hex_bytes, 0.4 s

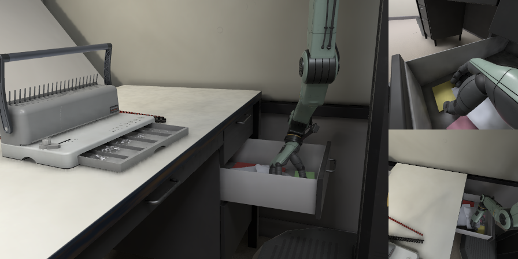R 331 579 1248, 26 86 -43, -94 12 -33, 54, tips 19 20 149, 27 93 149, 5 93 150, -17 93 145. Camera 619, -1 27 96, 100 3 0

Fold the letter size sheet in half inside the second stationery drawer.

7F4803819809809801883800800800800800800800800800803810805
